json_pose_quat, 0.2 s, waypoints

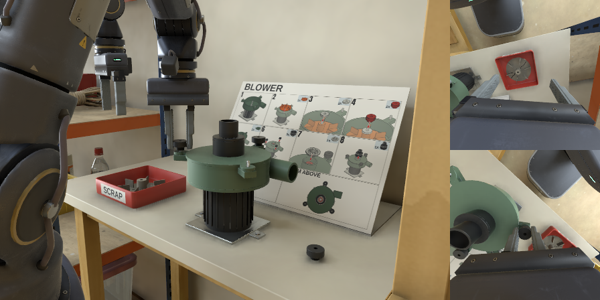R 421 -32 162, 0 0 -100, -73 68 0, 25. L 417 206 211, 0 0 -100, 24 97 0, 110. Base. Camera -8 -564 304, 70 68 -23, 69 -72 0
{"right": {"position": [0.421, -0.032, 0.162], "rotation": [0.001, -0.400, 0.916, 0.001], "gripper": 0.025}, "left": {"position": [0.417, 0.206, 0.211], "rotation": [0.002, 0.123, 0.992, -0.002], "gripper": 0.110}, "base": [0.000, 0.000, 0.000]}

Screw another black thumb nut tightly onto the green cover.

{"right": {"position": [0.420, -0.033, 0.163], "rotation": [0.000, -0.171, 0.985, 0.000], "gripper": 0.000}}
